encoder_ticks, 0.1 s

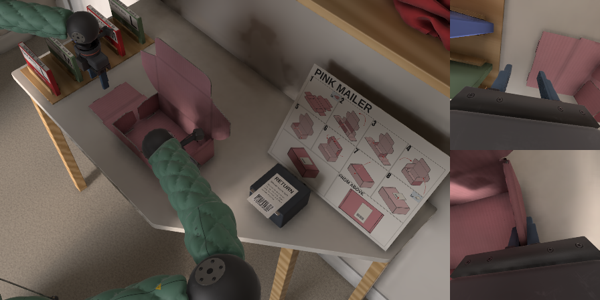R joints 117 33 -124 117 -106 58 -95, 753 -80 27, 44 3 -90, 7 -100 0, 9. L joints 106 60 -106 111 97 -85 53, 719 342 58, 0 0 -100, 7 -100 0, 53. Torso joints 444. Base. Camera 347 -704 1185, 36 43 -82, 76 -65 0
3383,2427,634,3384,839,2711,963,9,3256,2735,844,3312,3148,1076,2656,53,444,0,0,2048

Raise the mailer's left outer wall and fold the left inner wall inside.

3378,2427,629,3388,814,2707,979,6,3250,2733,842,3313,3138,1081,2659,17,443,0,0,2048
